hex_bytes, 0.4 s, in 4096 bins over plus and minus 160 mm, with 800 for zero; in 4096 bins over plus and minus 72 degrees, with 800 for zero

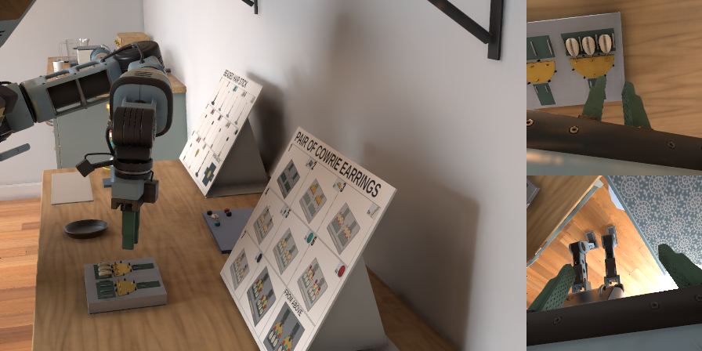R -459 278 1005, 0 100 0, -25 0 -97, 110. L -249 464 1312, -10 100 0, 7 0 100, 23. Base. Camera 530, 0 26 97, 100 2 0

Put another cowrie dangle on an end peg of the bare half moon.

8008008008008008000004D4BE47AF793835B9BCAD800800800
